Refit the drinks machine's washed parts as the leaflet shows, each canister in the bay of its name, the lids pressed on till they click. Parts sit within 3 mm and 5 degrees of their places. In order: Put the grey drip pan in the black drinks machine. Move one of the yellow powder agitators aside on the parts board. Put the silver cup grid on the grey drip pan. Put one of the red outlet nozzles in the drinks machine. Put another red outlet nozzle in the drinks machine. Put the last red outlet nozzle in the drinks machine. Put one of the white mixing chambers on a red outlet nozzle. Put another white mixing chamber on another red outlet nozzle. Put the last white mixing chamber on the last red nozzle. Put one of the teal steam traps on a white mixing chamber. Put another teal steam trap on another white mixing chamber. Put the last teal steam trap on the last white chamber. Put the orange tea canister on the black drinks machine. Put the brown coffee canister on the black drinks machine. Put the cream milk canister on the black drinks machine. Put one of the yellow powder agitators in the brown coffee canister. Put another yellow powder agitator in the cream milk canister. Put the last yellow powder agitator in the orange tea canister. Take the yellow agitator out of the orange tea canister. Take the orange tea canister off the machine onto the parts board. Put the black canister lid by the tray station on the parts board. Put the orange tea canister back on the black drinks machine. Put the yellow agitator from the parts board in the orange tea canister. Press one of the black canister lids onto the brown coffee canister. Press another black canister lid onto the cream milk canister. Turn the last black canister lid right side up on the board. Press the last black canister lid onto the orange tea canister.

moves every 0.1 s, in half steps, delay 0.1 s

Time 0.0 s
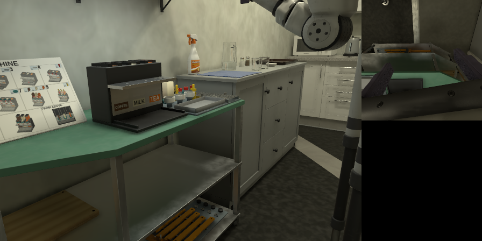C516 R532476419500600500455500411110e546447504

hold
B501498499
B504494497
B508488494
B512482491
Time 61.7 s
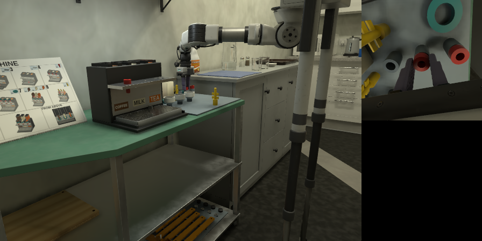C516 R502563644500600500562500579027e518491557

R500462500
R500446500
R499442494e500480491
R493440472e498476467
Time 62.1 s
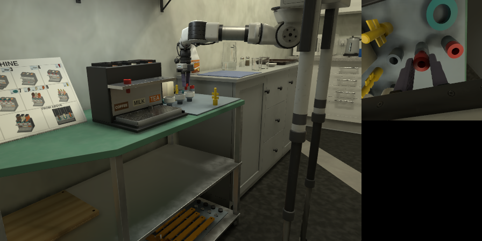C516 R502555644500600500562500579027e519487556

R489446444
R488452422
R486458409
R485462403
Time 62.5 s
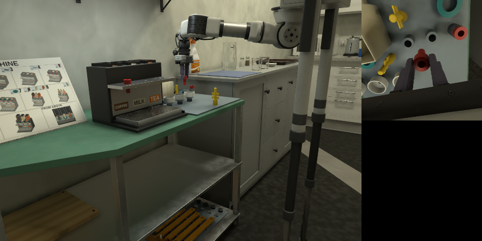C516 R500544632499600500562500579027e518481541

R485466399
R485466399
R483468400
R483468400
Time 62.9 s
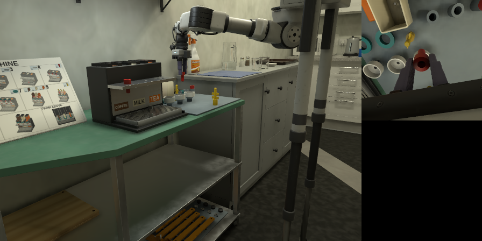C516 R497537610499600500562500579027e521476521

R485468399499498498500
R483466400
R483466400
R481466401
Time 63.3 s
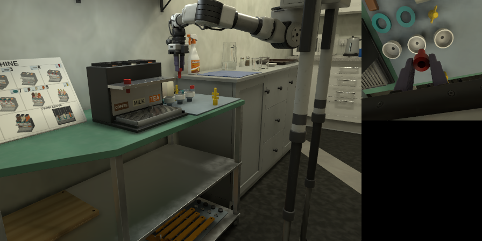C516 R494530589500600500561500579027e527473504

R478468400500500500500
R475468402
R470470402
R464472403
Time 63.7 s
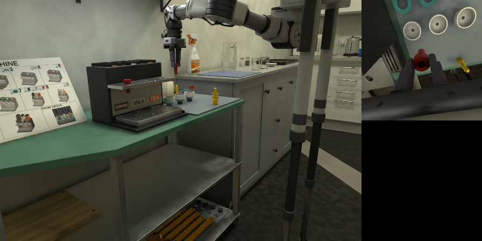C516 R489523568500600500561500579027e536471490

R458476404e529508458
R453480405e526508465
R450486407
R446492408
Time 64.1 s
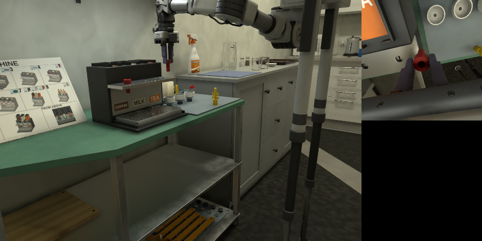C516 R481518548500600500561500579027e542472482

R443498410
R440502410
R440506414
R449510430
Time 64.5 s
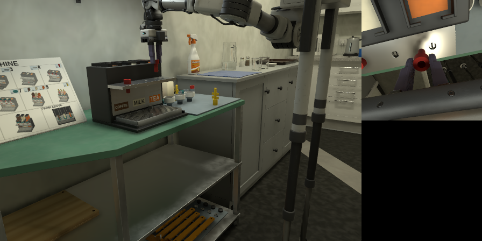C516 R469518529501600500561500579027e543474480

R460510449
R478504473
R492500491
hold
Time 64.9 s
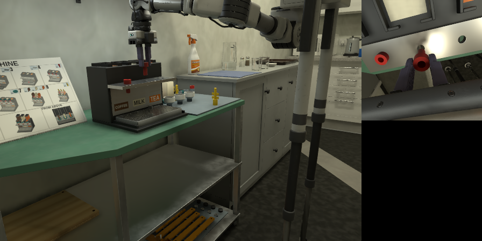C516 R462519520501600500561500579027e542475481

hold
hold
hold
R499500503
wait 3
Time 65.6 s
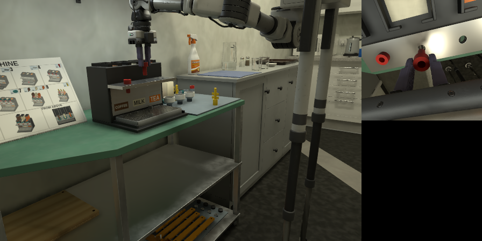C516 R462519520500600500561500579027e542475481

R500514500501500502500
R503528501
R503538501501500502500
R500538500
